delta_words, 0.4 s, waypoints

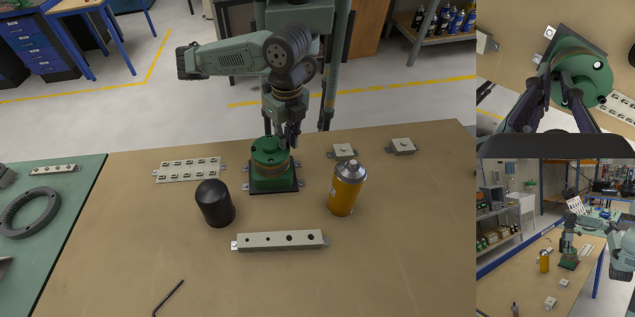R 57 457 442, 0 100 0, -87 0 -48, 14. Base. Camera 600, -11 75 65, 99 15 0

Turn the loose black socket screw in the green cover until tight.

R near 1 cw 16 close 5 B500500500
